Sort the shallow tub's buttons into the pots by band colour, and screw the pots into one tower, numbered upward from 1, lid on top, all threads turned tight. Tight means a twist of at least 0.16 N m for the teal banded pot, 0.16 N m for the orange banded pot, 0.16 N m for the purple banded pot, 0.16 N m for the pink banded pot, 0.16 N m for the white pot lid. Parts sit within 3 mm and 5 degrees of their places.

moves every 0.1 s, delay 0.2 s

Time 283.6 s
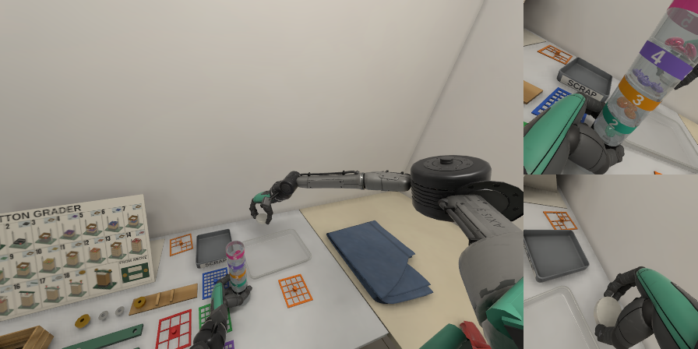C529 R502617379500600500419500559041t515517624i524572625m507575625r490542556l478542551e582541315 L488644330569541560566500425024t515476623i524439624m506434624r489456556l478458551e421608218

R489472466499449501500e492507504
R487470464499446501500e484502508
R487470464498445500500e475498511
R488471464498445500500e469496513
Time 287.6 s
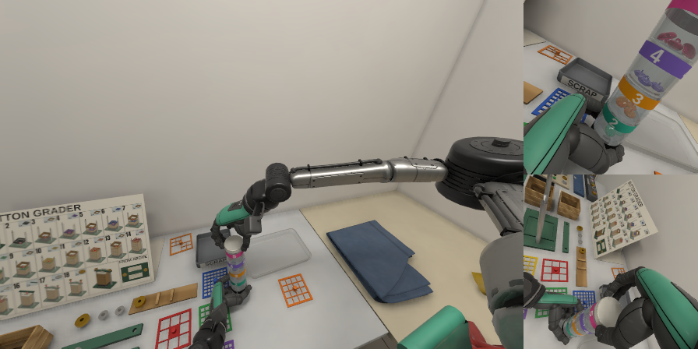C529 R483593329500600499407500536041t515517624i524571625m507575625r490543556l478542550e589532312 L488643330569541560566500425024t516476623i524438624m506434624r489456556l478458551e421608218

R500504503501552500500
R501504504501555500500
R501504504501556500500e451497518
R502504503501557500500e446498515
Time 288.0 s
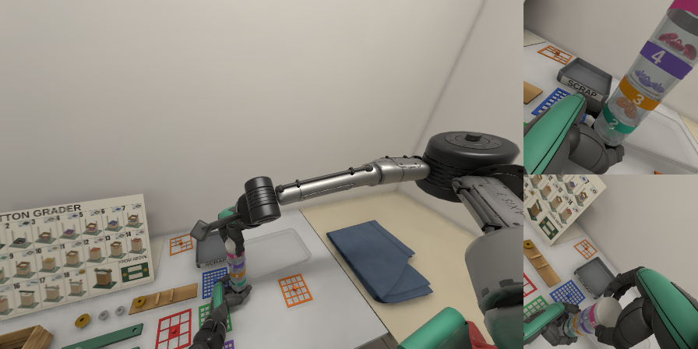C529 R483593329500600500451500587041t515517624i524571625m507575625r490543556l478542550e581531315 L488643330569541560566500425024t515476623i524438624m506434624r489456556l478458551e421608218

R502503503501557499500e447500512
R503503502501556499500e447494507
R503503501501549499500e454483500
R503503501501538499500e466479497
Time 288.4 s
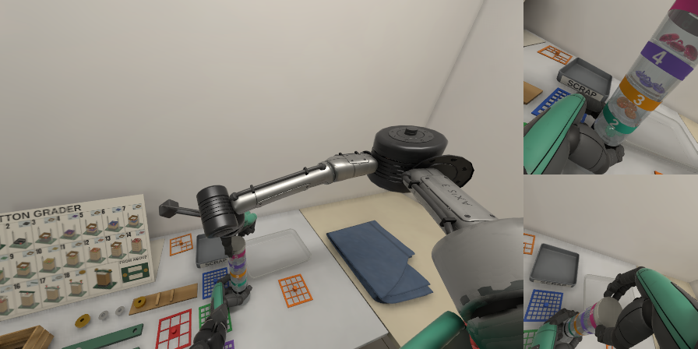C529 R484593330499600499527501596041t515517624i524571625m507575625r490543556l478542550e562530322 L488644330568541560566500425025t515476623i524438624m506434624r489456555l478458551e421608218

R502500501500523499500e480482496
R502496502500511499500t503521496i498492498e490485496
R501496501e495490497
hold
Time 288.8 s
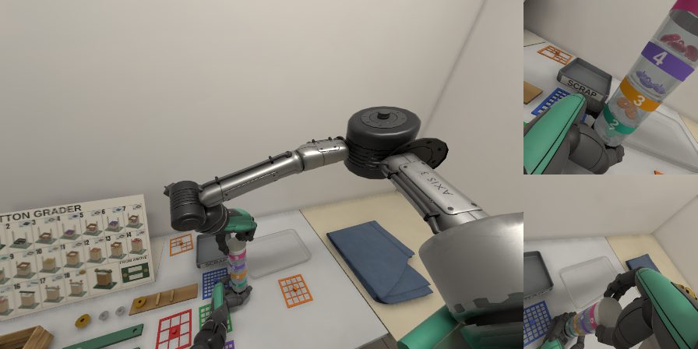C529 R484593330499600500567501575041t515517624i524571625m507575625r490543556l478542550e548523321 L488644330568541560566500425025t515476623i524438624m506434624r489456555l478458551e421608218

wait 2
R500499500t502523495i499491498
R500501500t501518497i499493498m500492498
R500501500t500506499i500498499m500497499
Rt500499500i500501500m500501500
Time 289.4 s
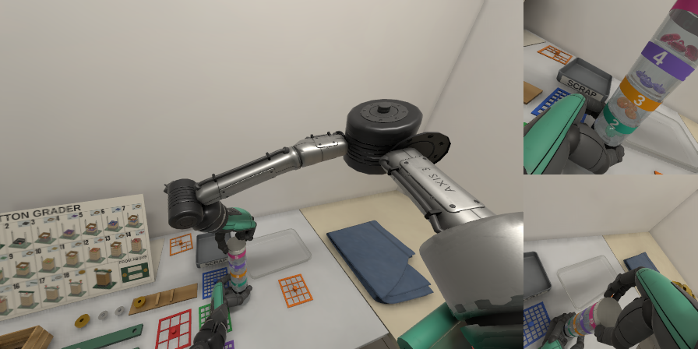C529 R484593330500600500568500574041t516517624i524572625m507575625r490543556l478542550e547521320 L488643330568541560566500425025t515476623i524438624m506434624r489456555l478458551e421608218

Rt500499500i500501500m500501500
Rt500499500i500502500m500502500
Rt500498500i500503500m500503500
Rt500496500i500507500m500505500r500499501l500499501
Ri500507500r500499502l501497503
Rt499498500r500498506l500499504
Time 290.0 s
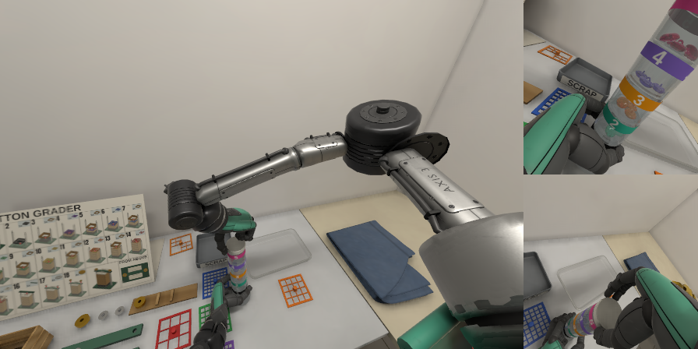C529 R484593330500600500568500573049t516512624i524575625m507578625r490543556l478542550e547521320 L488644330568541560566500425025t515476623i524438624m506434624r489456555l478458551e421608218

Rt499500500r500499504l500499503
R500500500500498500500t499498500i500503500m500503500r500497504l501500506
R499500500500489500500i500504500r500498503
R499500500500477500500m500503500r500499503
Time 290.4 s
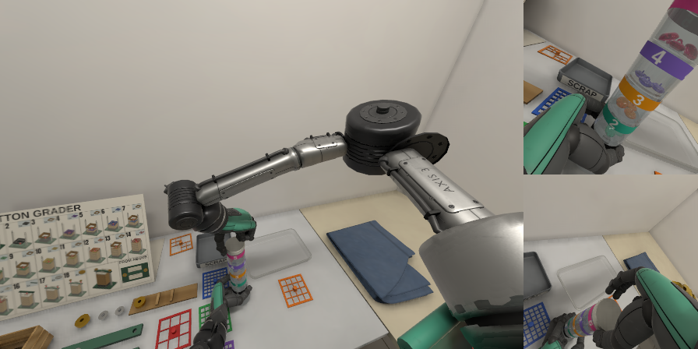C529 R484593330500600500568500574056t515510624i524581625m507581625r490541561l478540554e547521320 L488644330568541560566500425025t515476623i524438624m506434624r489456555l478458551e421608218

R498500500499462500500t500501500r500500502l500500502
R498500499499451500500t500501500r500500502e537494496
R498500499499446500500r500500502
R498500498499445501500r500501501e552501491
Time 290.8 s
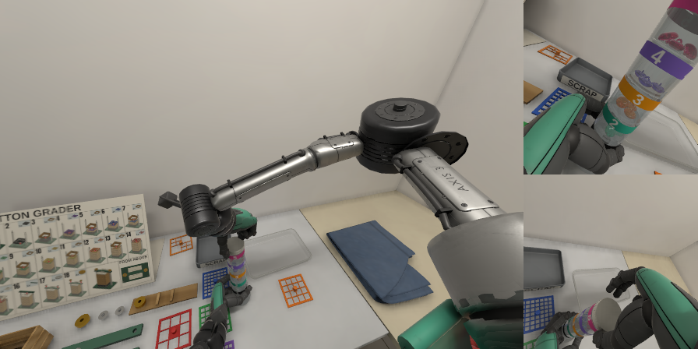C529 R484594330500600500534500594060t515509624i524584625m507584625r490539564l479539559e553520320 L488643330569541560566500425024t515476623i524438624m506434624r489456555l478458551e421608218

R498500498499444501500r500501501
R498499497500445501500e550509486
R499500497500447501500
R499500498499450501500
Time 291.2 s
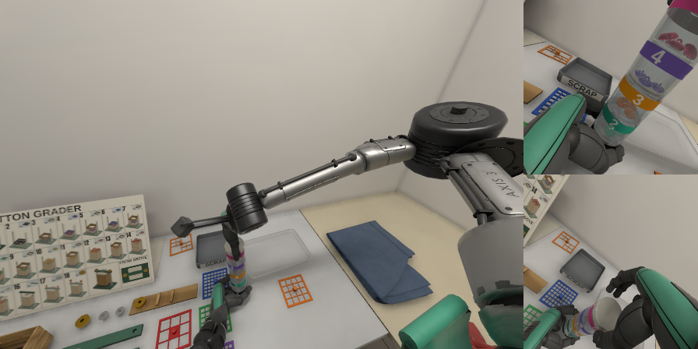C529 R483594329501600500458501591060t515509624i524585625m507584625r490540566l479539560e572520317 L488644330569541560566500425024t515476623i524438624m506434624r489456555l478458551e421608218

R500500499499454501500e520505490
R500499500499458501500
R499499500499460501500
R499499500499460501500
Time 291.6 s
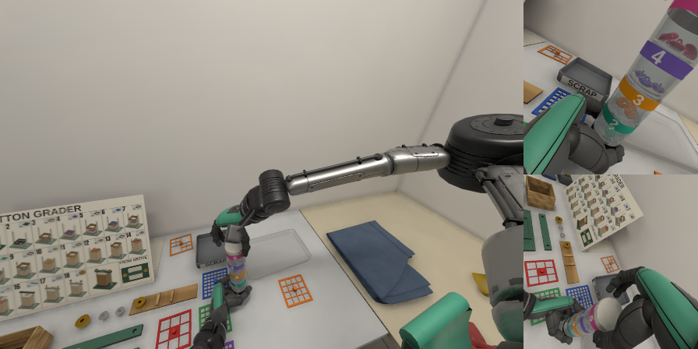C529 R483594328501600500410501544060t515509624i524585625m507584625r490540566l479539560e585523312 L488644330569541560566500425025t515476623i524438624m506434624r489456555l478458551e421608218

R500500499499459501500
R501500499499457501500
R501500499500451501500
R500500499500447500500
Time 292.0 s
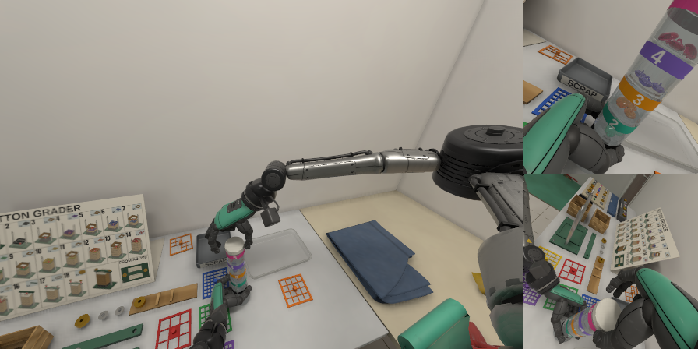C529 R483593328501600500401501488060t515509624i524585625m507584625r490540566l479539560e586527312 L488644330569541560566500425024t515476623i524438624m506434624r489456555l478458551e421608218

R500500499499444500500e460510517
R501500499499444500500
R502499500500444500500e452504513 Lt499470490i498508498
R502500500500444500500
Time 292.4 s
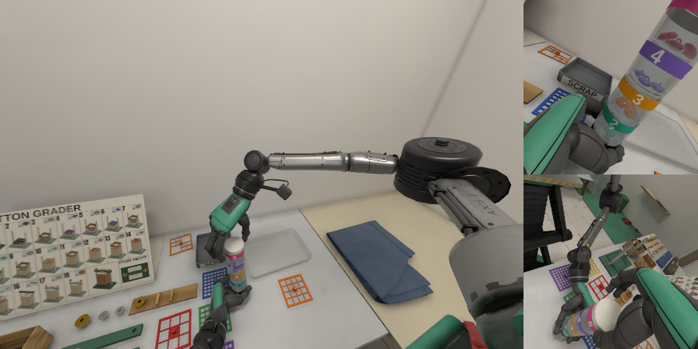C529 R483593327500600500435500424060t515509624i524585625m507584625r490540566l479539560e575534318 L488643330568541560566500425024t516476623i524438624m506434624r489456555l478458551e421608218

R502500501500444499500e451499506
R502500502500447499500
R501499502501457499500
R501500501501470499500t500504500i500495500m500496500e477498500
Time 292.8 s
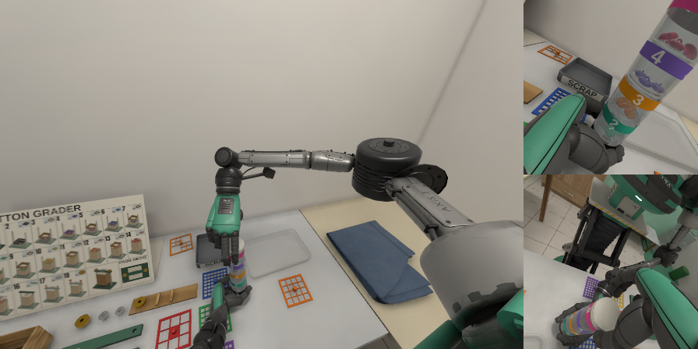C529 R484594327499600499507499400060t515509624i524585625m507584625r490540566l479539560e556536323 L488644330569541560566500425025t515476623i523438624m506434624r489456555l478458551e421608218

R501500501501484499500t500505500i500494500m500495500
Rt500505500
R500500501t500505500i500495500m500495500
Rt500499500i500495500m500495500
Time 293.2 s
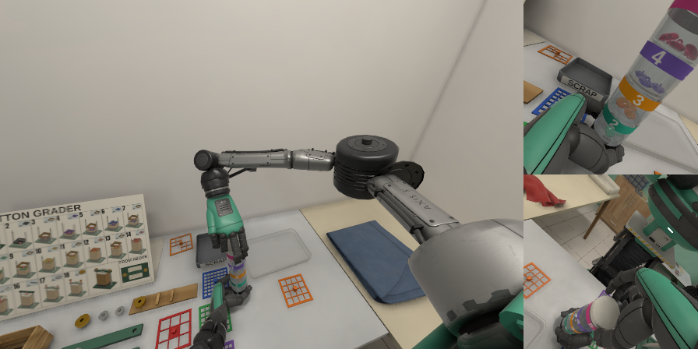C529 R484593327500600500543500410053t515512624i524580625m507580625r490540566l479539560e547535323 L488643330569541560566500425025t515476623i523438624m506434624r489456555l478458551e421608218

Ri500495500m500495500
Ri500496500m500495500
Ri500496500m500495500
Ri500496500m500495500
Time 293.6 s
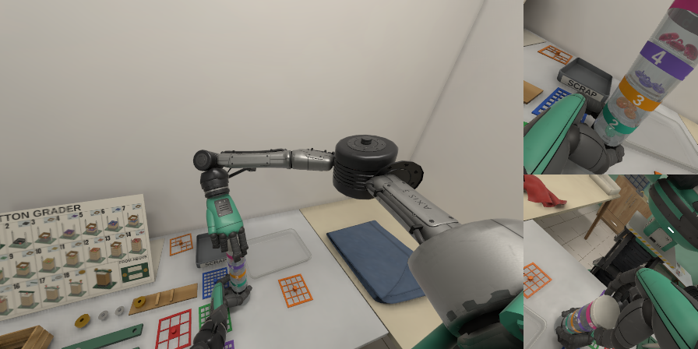C529 R484593328500600500543500410048t515512624i524575625m507575625r490540566l479539560e546535323 L488643330568541560566500425025t515476623i523438624m506434624r489456555l478458551e421608218

Ri500496500m499500500
Rt500508500i499499500m500498500
Rt501518498i499496499m500495498r500500497l500500498
Rt501526496i498491498m500490497
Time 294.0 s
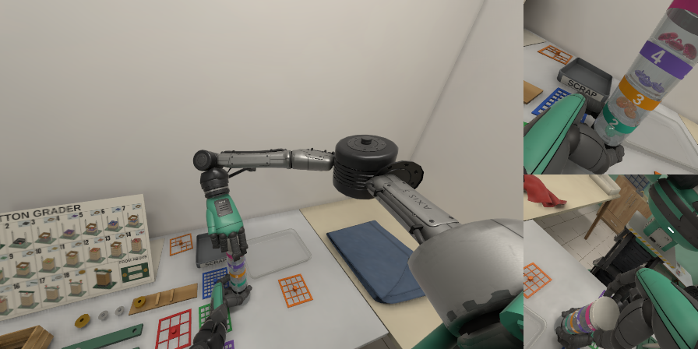C529 R484593328500600500543500409046t515510624i524571625m506572625r490540566l479539560e546535323 L488643330569541560566500425025t515476623i523438624m506434624r489456555l478458551e421608218

Ri499489498m499489496r500500497l501500497
R500500500500503500500t502525495i499487497m499487496r500500497
R500500500500513500500r500500497l501501498
R499500500500527500500r500500497l500500498e518499500
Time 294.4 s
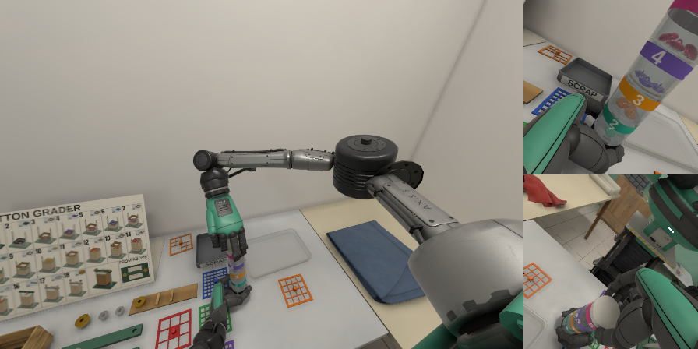C529 R484593328500600500542500409043t515514624i524572625m506572625r490540563l479539557e546535323 L488643330569541560566500425025t515476623i523438624m506434624r489456555l478458551e421608218

R499500501500542500500r500500497l500500498
R499500501501552500500
R499501501500557501500r500501497l500501498e548501495
R499501501500558501500
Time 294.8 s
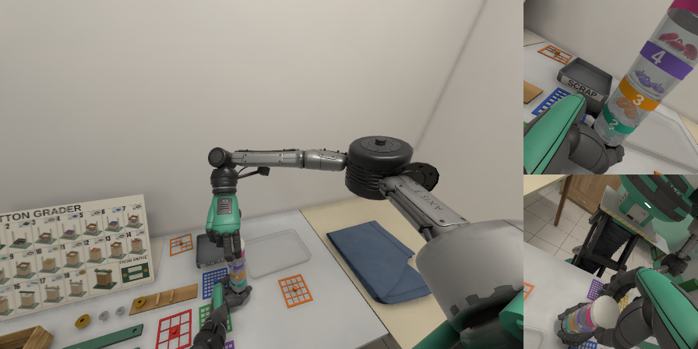C529 R484594328501600500500500400042t515514624i524572625m506571625r490540559l479540555e553535323 L488644330569541560566500425025t515476623i523438624m506434624r489456555l478458551e421608218

R499501501500558501500e550494487
R499501501501558500500r499501499l500501498 Lt498470489m499517491
R500501502501557500500
R500501501500554501500e534483482
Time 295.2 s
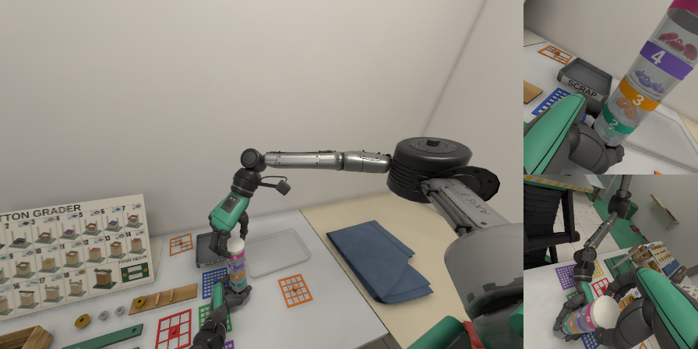C529 R483594328501600500427501431042t515514624i524572625m506571625r490541557l479541553e572534319 L488644330569541560566500425025t515476623i523438624m506434624r489456556l478458551e421608218

R501501501500548502500r500501499
R501501501500543501500e513477488
R500501501500540500500e508482492
R500501501500539500500e504493496
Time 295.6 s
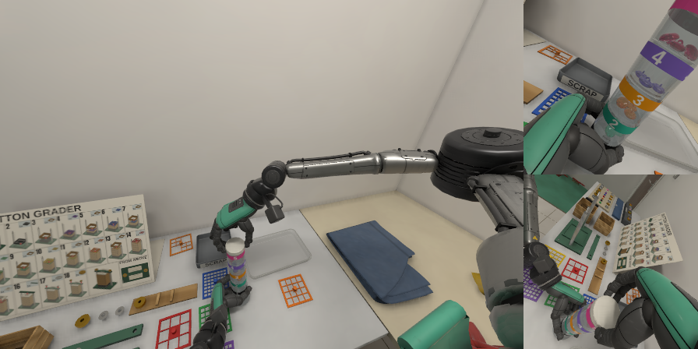C529 R483594329500600500400500497042t515514624i524572625m506571625r490542556l478542551e585528313 L488644330569541560566500425025t515476623i523438624m507434624r489456556l478458551e421608218

R500501501500539500500
R501501501501541500500
R501501502501546500500
R500501502501551500500
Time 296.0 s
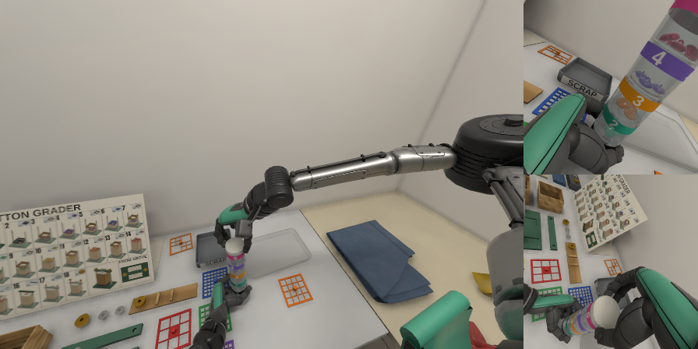C529 R484593329500600499413501549042t515514624i524572625m506571625r490542556l478542551e587523311 L488643330568541560566500425025t515476623i523439624m507434624r489456556l478458551e421608218

R500501502501555500500e457490516
R501501502501557499500
R501501502501558499500
R501501501501557499500t504525495i498487497r500501500e444500512
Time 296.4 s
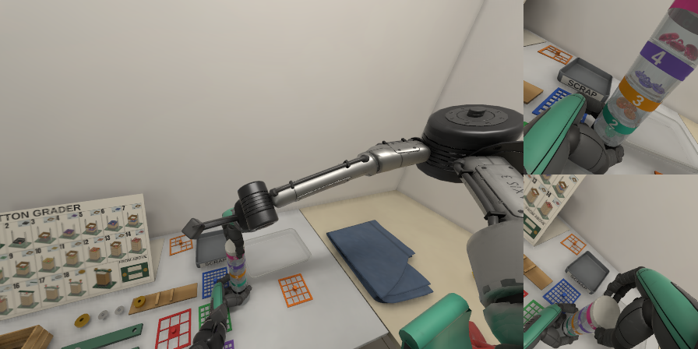C529 R484593329499600500467500594042t515514624i524572625m506571625r490542556l478542551e577521315 L488643330568541560566500425025t515476623i523439624m507434624r489456556l478458551e421608218

R501501500501548499500t507525496m500487496
R501500499501536498500t511525496i497489498
R501500499500520499500
R501500500t515525496 Lt501469489
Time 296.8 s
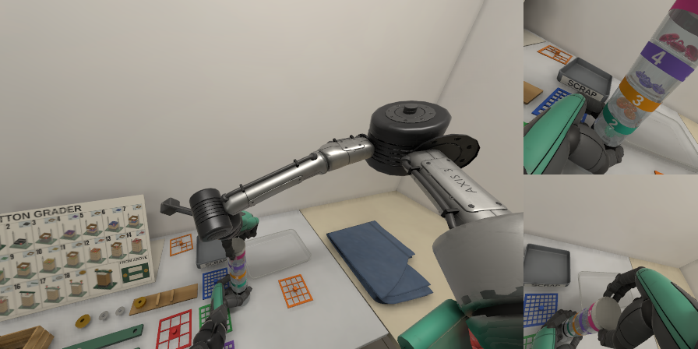C529 R485594330499600500536500593042t509514624i525570625m506572625r490543556l478542551e557521320 L488644330569541560566500425025t514476623i523439624m507434624r489456556l478458551e421608218

hold
R501500501500502499500t518526495m499486495
hold
Rt519526495i497489497
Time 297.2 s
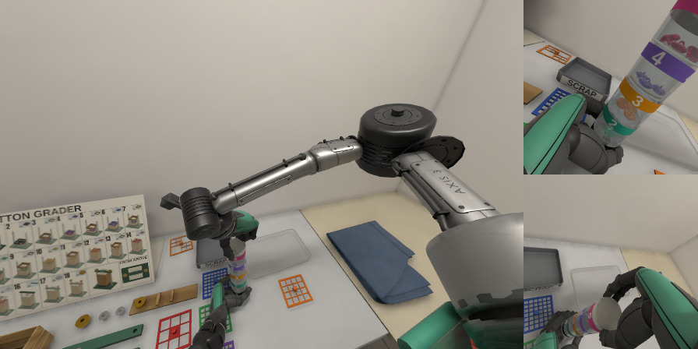C529 R485594329499600500546500589041t507514624i524570625m507572625r490543556l478542551e553522321 L488644330569541559565500424025t514477623i523439624m507435624r489456556l478458551e421608218

hold
R501500501
R501500502t513520498i498492498m499489497
Rt504507500i499497499m500496499
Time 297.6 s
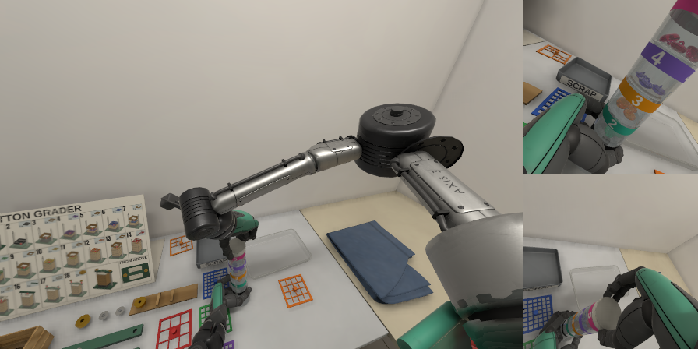C529 R485594329500600500546500589042t510514624i524570625m506572625r490543556l478542551e553522321 L488644330569541559565500424024t514477623i523439624m507435624r489456556l478458551e421608218

Rt499500500i500501500m500501500
Rt500499500i500502500m500502500
Rt501499500i500502500m500502500
Rt501499500i500503500m500503500
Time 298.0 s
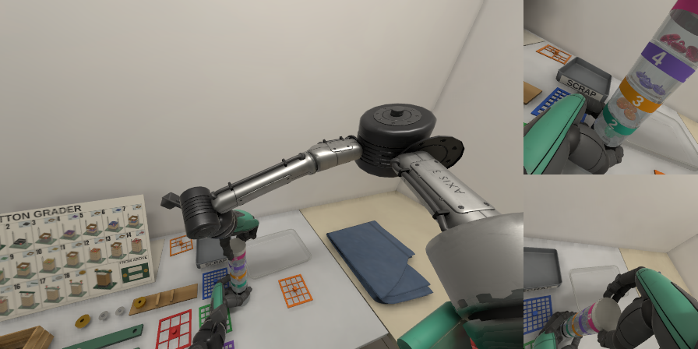C529 R485594330500600500547500588045t508512624i524571625m506572626r490543556l478542551e553522321 L488644330569541559565500424025t514477623i523439624m507435624r489456556l478458551e421608218

Rt502496500i500507500m500507500r500499501l500499501
Rt504495500i500510500m500508500r500498504l500499504
Rt505496500i499508500l500499503
Rt504500500r500499507l501499506
